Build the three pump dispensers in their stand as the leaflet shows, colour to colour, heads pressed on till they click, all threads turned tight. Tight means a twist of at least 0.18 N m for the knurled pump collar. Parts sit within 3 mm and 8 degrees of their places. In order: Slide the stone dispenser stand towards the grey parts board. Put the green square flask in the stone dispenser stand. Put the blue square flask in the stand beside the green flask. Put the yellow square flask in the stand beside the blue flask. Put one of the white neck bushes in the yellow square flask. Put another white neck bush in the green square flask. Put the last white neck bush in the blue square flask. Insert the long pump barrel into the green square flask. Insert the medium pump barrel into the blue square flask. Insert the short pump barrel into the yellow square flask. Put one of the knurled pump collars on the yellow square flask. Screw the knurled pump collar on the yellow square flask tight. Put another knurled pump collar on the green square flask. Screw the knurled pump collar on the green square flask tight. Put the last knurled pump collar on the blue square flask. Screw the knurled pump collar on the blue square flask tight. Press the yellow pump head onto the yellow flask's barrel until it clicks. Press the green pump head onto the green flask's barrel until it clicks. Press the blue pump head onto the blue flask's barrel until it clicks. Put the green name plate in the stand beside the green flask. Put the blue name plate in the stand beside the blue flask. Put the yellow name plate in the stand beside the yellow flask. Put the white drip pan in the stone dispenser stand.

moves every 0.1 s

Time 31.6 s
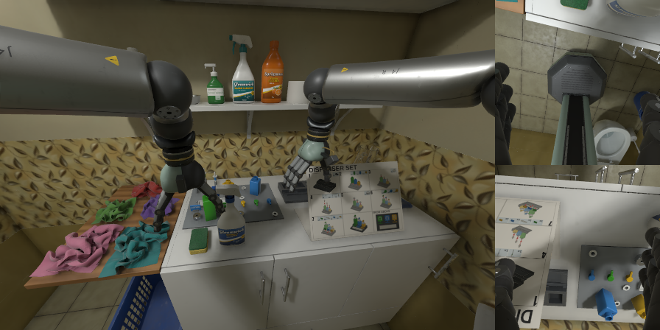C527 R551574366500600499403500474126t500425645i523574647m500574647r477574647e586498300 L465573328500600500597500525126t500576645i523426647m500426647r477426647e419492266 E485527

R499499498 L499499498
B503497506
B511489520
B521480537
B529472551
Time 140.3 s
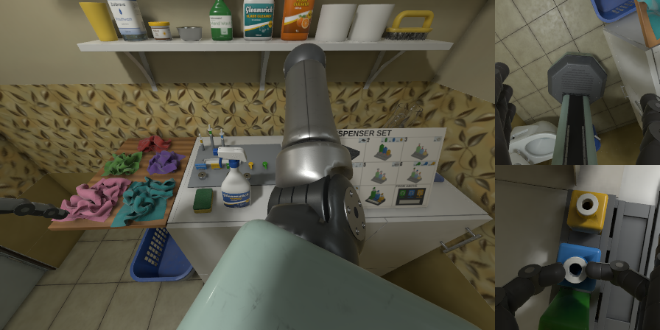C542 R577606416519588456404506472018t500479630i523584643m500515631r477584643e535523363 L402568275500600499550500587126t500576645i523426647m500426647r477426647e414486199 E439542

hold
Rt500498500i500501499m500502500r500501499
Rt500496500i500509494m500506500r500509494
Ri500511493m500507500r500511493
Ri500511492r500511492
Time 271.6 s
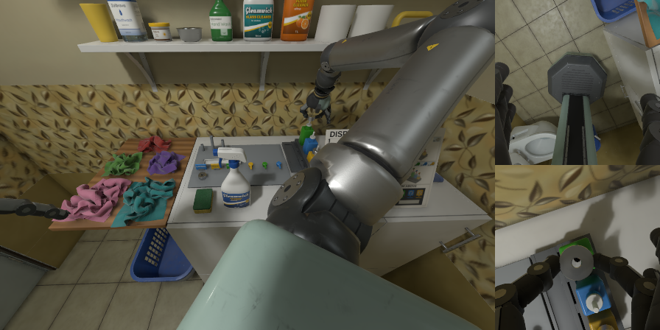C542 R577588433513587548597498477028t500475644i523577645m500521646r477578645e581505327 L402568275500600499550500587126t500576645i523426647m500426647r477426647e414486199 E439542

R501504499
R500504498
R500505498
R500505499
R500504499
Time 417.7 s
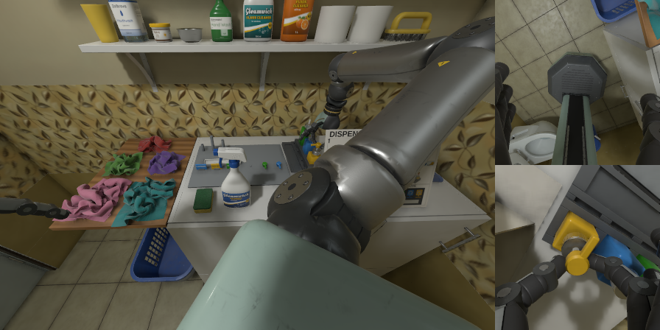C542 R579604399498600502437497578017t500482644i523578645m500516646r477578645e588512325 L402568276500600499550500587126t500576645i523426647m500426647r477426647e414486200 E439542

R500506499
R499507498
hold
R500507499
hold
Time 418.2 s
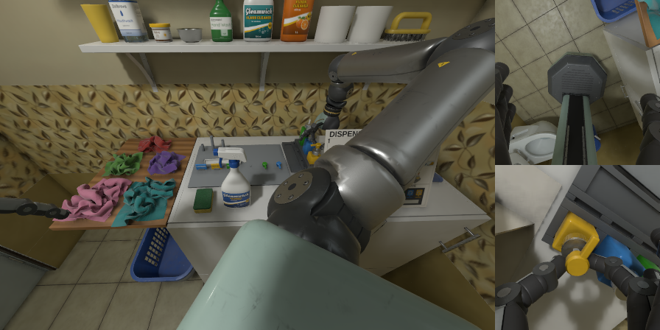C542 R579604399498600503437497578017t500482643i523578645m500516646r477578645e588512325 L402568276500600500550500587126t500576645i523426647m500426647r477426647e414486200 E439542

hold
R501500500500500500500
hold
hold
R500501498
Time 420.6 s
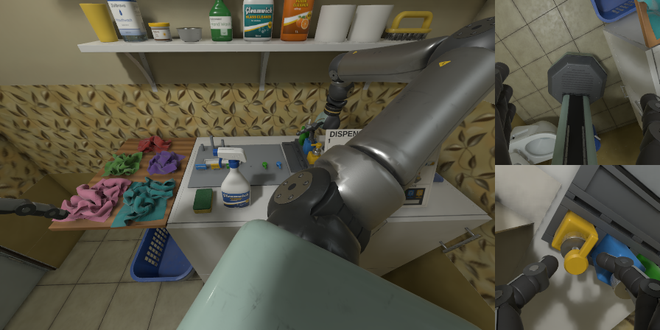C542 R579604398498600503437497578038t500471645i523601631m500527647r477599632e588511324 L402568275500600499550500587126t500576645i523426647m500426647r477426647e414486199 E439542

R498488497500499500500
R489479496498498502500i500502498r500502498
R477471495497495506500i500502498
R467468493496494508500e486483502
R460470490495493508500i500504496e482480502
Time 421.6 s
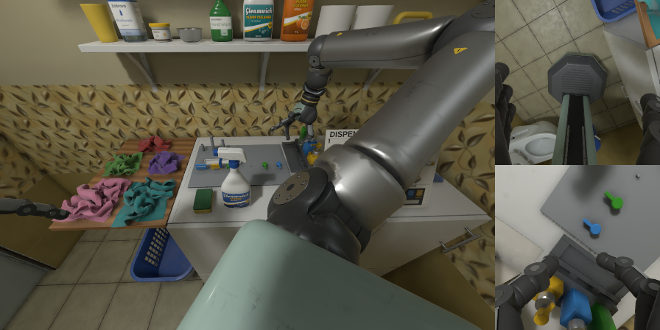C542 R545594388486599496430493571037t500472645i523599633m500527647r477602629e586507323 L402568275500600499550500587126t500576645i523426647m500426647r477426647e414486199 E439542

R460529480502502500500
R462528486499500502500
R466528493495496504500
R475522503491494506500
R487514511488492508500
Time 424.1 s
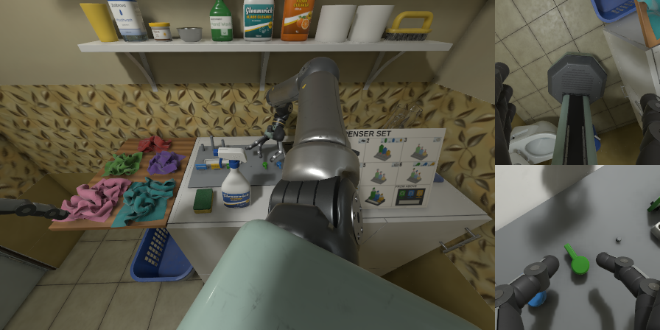C542 R523622398468577445413498548037t500472645i523599633m500527647r477602629e545530363 L402568275500600499550500587126t500576645i523426647m500426647r477426647e414486199 E439542

R498513499
R499515499
R500514499500500501500
R500513498
R500511498500501500500
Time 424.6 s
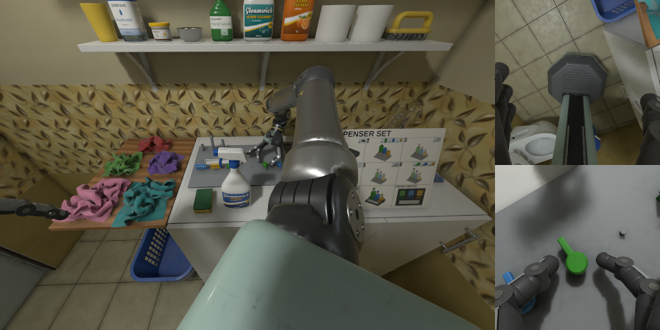C542 R522630398467576444412497548037t500472645i523599633m500527647r477602629e545535364 L402568275500600499550500587126t500576645i523426647m500426647r477426647e414486199 E439542

hold
hold
hold
R501499498
hold
R500499497
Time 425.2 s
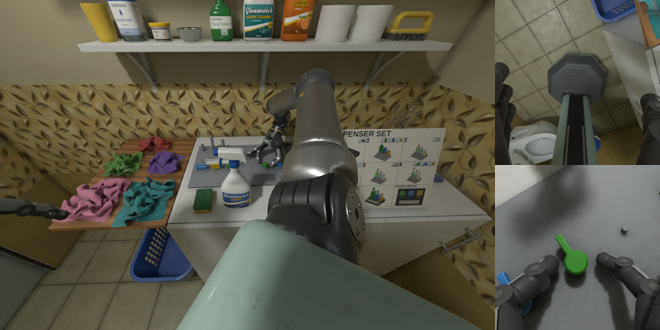C542 R522632398467576445413498549037t500472645i523599633m500527647r477602629e545536364 L402568275500600499550500587126t500576645i523426647m500426647r477426647e414486199 E439542

R500499497
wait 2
Rt500502500m500498500
Rt500504500m500495500
hold
Rt500505500m500495500
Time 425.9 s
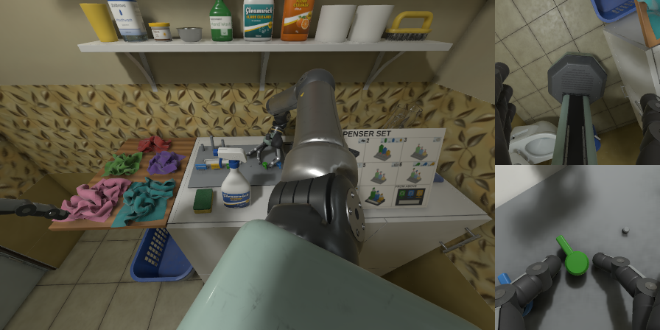C542 R522632398467576445413498549031t500475645i523599633m500523647r477602629e545536364 L402568275500600499550500587126t500576645i523426647m500426647r477426647e414486199 E439542

Rt500505500m500495500
Rm500495500
Rt500505500m500495500
Rt500505500m500495500
Rt500505500m500495500
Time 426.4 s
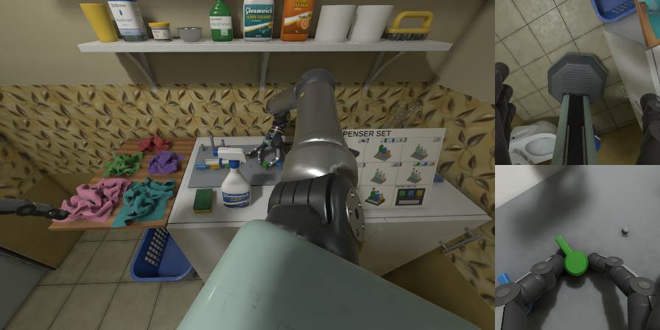C542 R522632398467576445413498549021t500478645i523599633m500517647r477602629e545536364 L402568275500600499550500587126t500576645i523426647m500426647r477426647e414486199 E439542

Rt500503499i500504497m500494498r500499501
Rt500508497i500501499m500487495r500497503
Rt500513495i500497502m500481491r500495505
R500496498t500512496i500494505m500484493r500494505
R501485498t500509497i500494505m500488495r500494505
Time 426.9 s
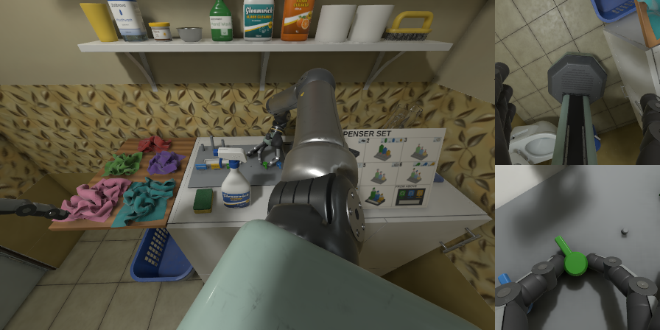C542 R522631398467576445413498549018t500479645i523597634m500515646r477597634e545536364 L402568275500600499550501587126t500576645i523426647m500426647r477426647e414486199 E439542

R501475497500501500500t500505498i500494505m500493497r500494505
R500470493500504500500i500494504r500493505
R500469489500507500500m500492497r500493505
R500471488500509500500t500507498m500489496e525497491
R500475489500508500500t500508497i500496503m500487495r500496503e525501491
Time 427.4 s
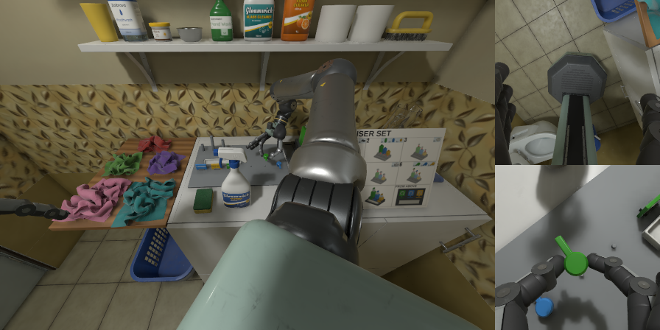C542 R521615395461577449419497559019t500479645i523589639m500516646r477589640e554530360 L402568275500600499550500587126t500576645i523426647m500426647r477426647e414486199 E439542

R500479489499507500500t500510496i500495503m500485494e523498490
R499480489499506500500t500508497i500496502m500487495r500499501e522494488
R499480489500506500500t500504499i500499500m500492498r500501499e522494487
R500480490500507500500i500499500e522493485
R500476489500508500500i500497501r500503498e524490481
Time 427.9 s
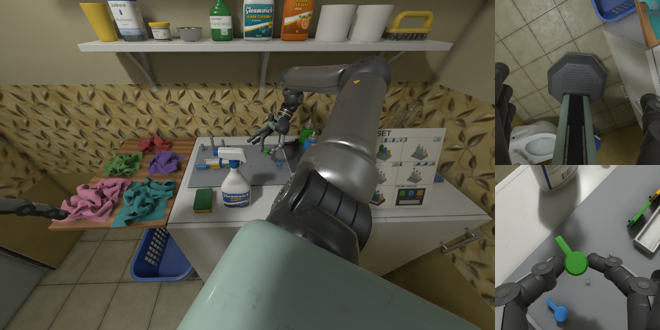C542 R521605390455577455427498569019t500479645i523585642m500516647r477585642e568528352 L402568275500600499550500587126t500576645i523426647m500426647r477426647e414486199 E439542

R501470486500510500500i500496502m500492497e528488476
R501467485500512501500e529486472
R506467488500515501500e528485468
R513467492500517500500e527485465
R522471498500518500500e523487467
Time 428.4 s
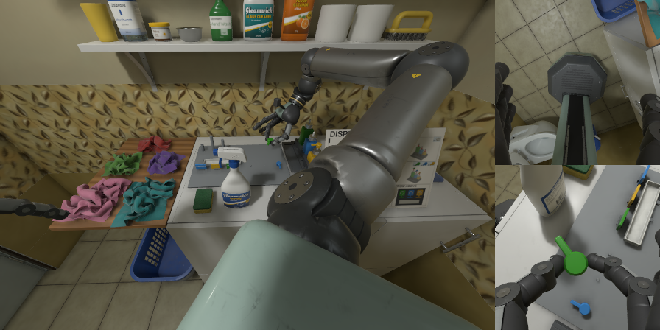C542 R525588386444577469449498586019t500479645i523581644m500516646r477588641e584520335 L402568275500600499550500587126t500576645i523426647m500426647r477426647e414486199 E439542

R530478504499519501500e520493471
R537488512499519501500
R544495519500519500500
R548498522500518500500
R548499522500518500500t500506498i500498500m500491497
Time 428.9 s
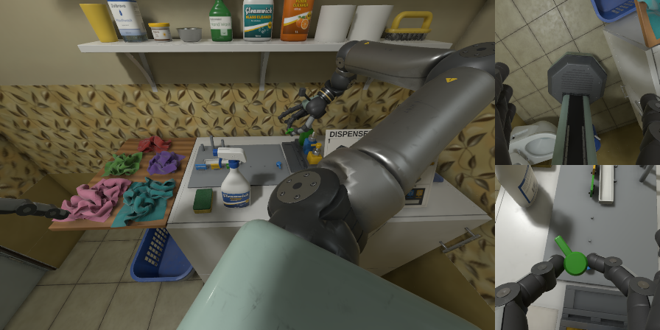C542 R547583395436576490482498598019t500479645i523581644m500516646r477588641e592519324 L402568275500600499550500587126t500576645i523426647m500426647r477426647e413486199 E439542

R548499522500518499500t500505498i500498501m500492497
R548499522500518499500t500506498m500491497
R548499522501519500500t500508498i500499501m500489496r500501499
R547500522501519500500t500509497m500487495
R543499526500518499500t500510497m500485494
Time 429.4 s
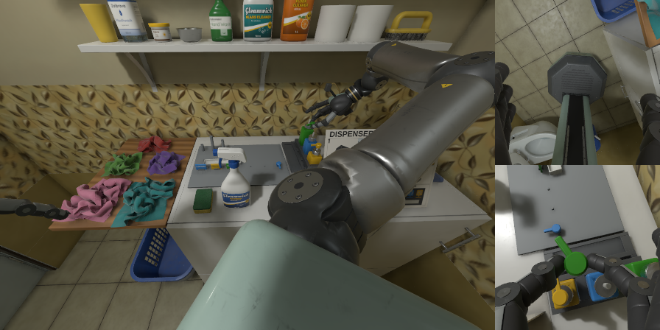C542 R570583407436576510514498599019t500480645i523579645m500516646r477586642e594522324 L402568275500600499550500587126t500576645i523426647m500426647r477426647e413486199 E439542

R538499531500518499500t500511496i500499500m500483493
R528500538500518500500t500512496m500482492r500503498
R521500544500519500500
R509504538501515499500
R497508525501508499500
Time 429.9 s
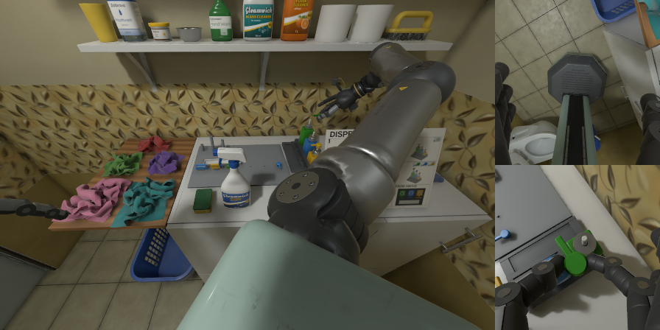C542 R585585429443577531546498589018t500480645i523578645m500516646r477585642e587527336 L402568275500600499550501587126t500576645i523426647m500426647r477426647e413486199 E439542

R494507513501504500500
Rt500509497i500499500m500486495
Rt500505498m500492497
Ri500501500m500493498
Rm500492497r500504497
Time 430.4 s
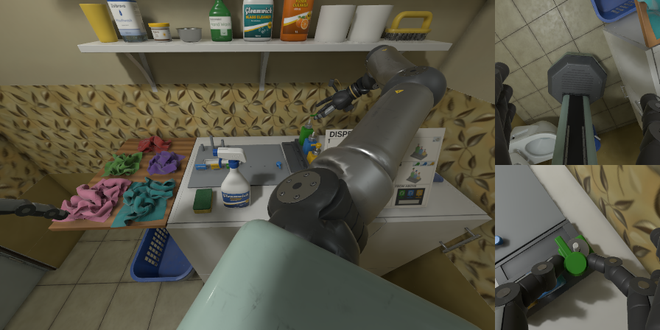C542 R584586432444576532547498588019t500479644i523578645m500516646r477585642e586530339 L402568275500600499550500587126t500576645i523426647m500426647r477426647e413486199 E439542

Ri500502499
Rt500505499
R499499498
hold
hold
hold
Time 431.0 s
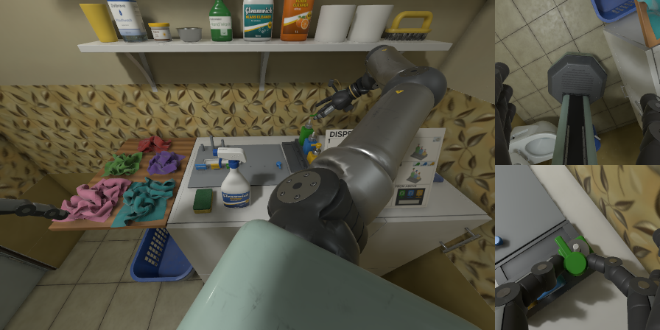C542 R583586432444576532547498588019t500479645i523579644m500516646r477584643e586530338 L402568275500600499550500587126t500576645i523426647m500426647r477426647e413486199 E439542

R498499500
R496500501
R495500501500501500500
R495499500
R496499500
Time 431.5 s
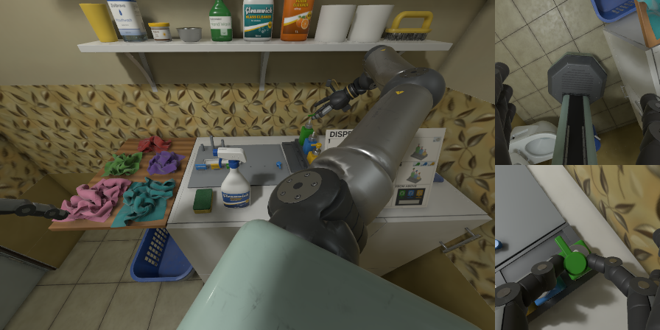C542 R581587433444576533548498588019t500479645i523579644m500516646r477584643e586530338 L402568275500600499550500587126t500576645i523426647m500426647r477426647e413486199 E439542

R496499501
R495500502500501500500
R495500501
R495500501
R496500500
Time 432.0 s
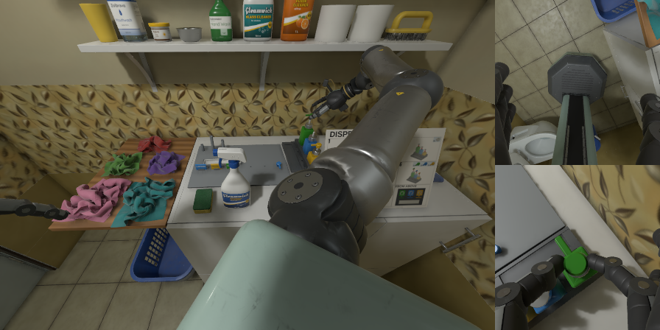C542 R579587434445576533549498587019t500479645i523579644m500516646r477584643e586531339 L402568275500600499550500587126t500576645i523426647m500426647r477426647e413486199 E439542

R497502499
R498502499
R499502499
R500502498
R500502498
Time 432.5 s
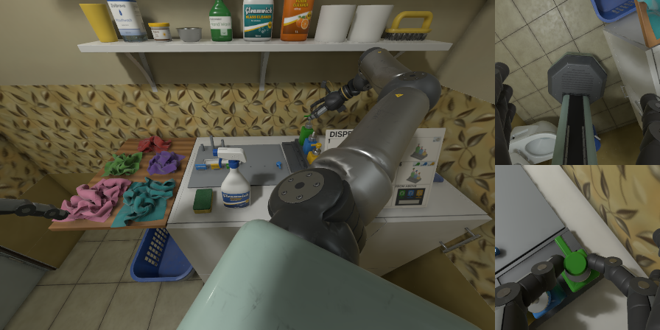C542 R578589435445576533549498587019t500479645i523579644m500516646r477584643e586532339 L402568275500600499550500587126t500576645i523426647m500426647r477426647e413486199 E439542

R500501498
R500501499
R500501499500501500500
R499502498
R499502498
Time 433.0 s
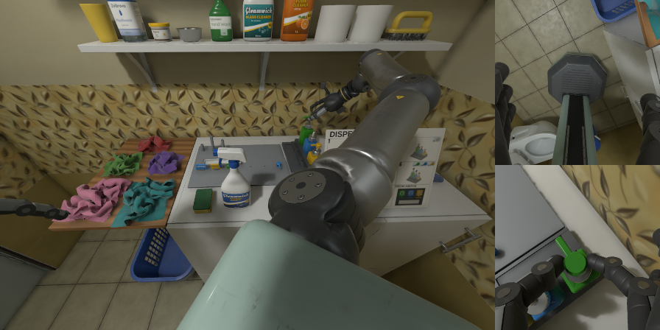C542 R578590435445576533550498587019t500479645i523579644m500516646r477584643e587533339 L402568275500600499550500587126t500576645i523426647m500426647r477426647e413486199 E439542

R500499498t500506498i500501500r500506496
Rt500507497i500500501m500490496r500505497
R500499499i500499501
Ri500498501r500503498
Rm500490497
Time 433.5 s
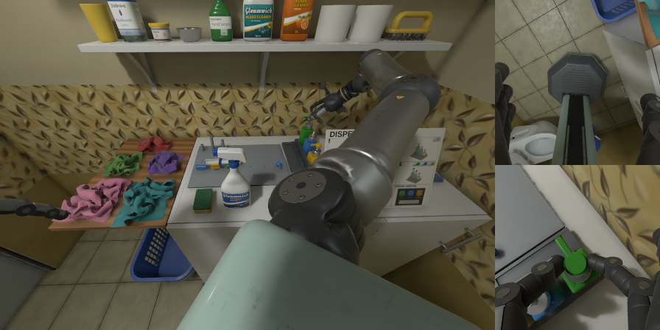C542 R578590435445577533550498587019t500480644i523579645m500516646r477588641e587533339 L402568275500600499550500587126t500576645i523426647m500426647r477426647e413486199 E439542

hold
Ri500499500
Rt500510497m500485494r500499500
Rt500511496m500483493r500499501
R500501498r500498501
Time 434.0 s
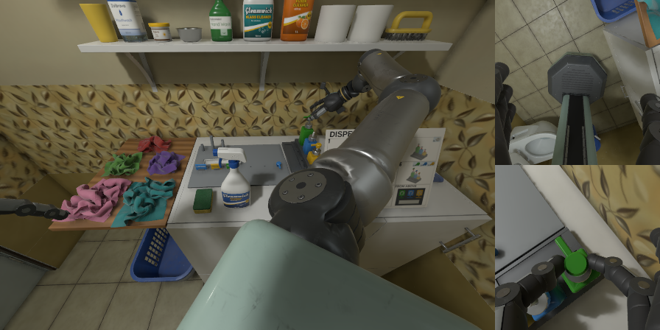C542 R578590435445576533550498587018t500480644i523577645m500516646r477588640e587533339 L402568275500600499550500587126t500576645i523426647m500426647r477426647e413486199 E439542

R500503498r500497502
R500505498t500512496m500480492r500498501
R499506499t500516494m500475489r500498501
R499506499t500518493m500472486
R500506499t500520492m500469484r500498501
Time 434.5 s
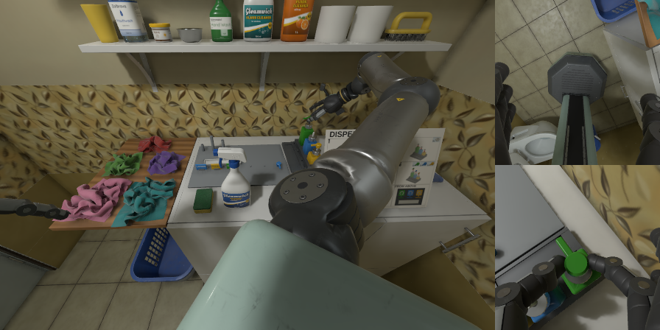C542 R578592435445576534550498587017t500481644i523577645m500516646r477584642e587535339 L402568276500600499550500587126t500576645i523426647m500426647r477426647e414486200 E439542

R500506499t500522490m500465481
R500507499t500523490m500464480r500498501
R500507499
R500507499
R500506499
